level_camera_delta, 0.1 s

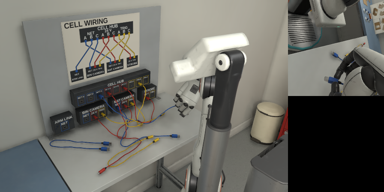R 209 690 1122, -29 87 40, -44 25 -86, 0, tips 25 51 154, 26 80 157, 9 64 89, -14 61 80, -31 59 73. Base. Camera 772, 1 47 88, 100 -1 0

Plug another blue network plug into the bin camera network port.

R505510516520515514501t501508497i501492496m500500500r500500500l501500501 B500500500
